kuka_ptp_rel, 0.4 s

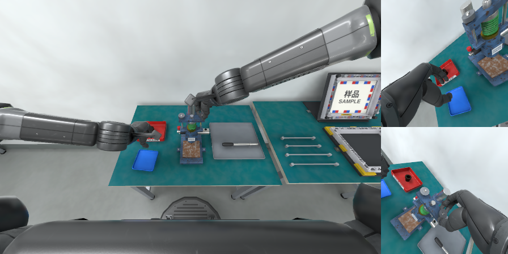R joints 132 22 -135 121 67 -39 90, 429 -48 1058, -1 1 -100, 93 36 0, 18, tips 16 30 124, 24 64 125, 5 63 125, -10 43 56, -22 42 51. L joints 103 54 -122 140 38 -72 99, 359 184 971, 0 0 -100, -100 0 0, 32, tips 15 -23 124, 24 -70 125, 7 -70 125, -10 -40 66, -21 -39 59. Torso joints 358. Base. Head 0 52. Camera 71 0 1443, 61 0 -79, 0 -100 0

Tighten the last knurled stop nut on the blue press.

R: PTP_REL {A1 -9.97, A2 -9.73, A3 13.43, A4 -9.32, A5 14.55, A6 -38.37, A7 36.88}
R: GRIP(3.2)
R: SET_thumb({thumb_x -1.8, thumb_y -0.8, thumb_z 0.1})
L: PTP_REL {A1 -0.22, A2 -0.35, A3 0.01, A4 -0.23, A5 -0.08, A6 -0.03, A7 0.17}
L: GRIP(32.1)
SET_torso({t1 1.1})
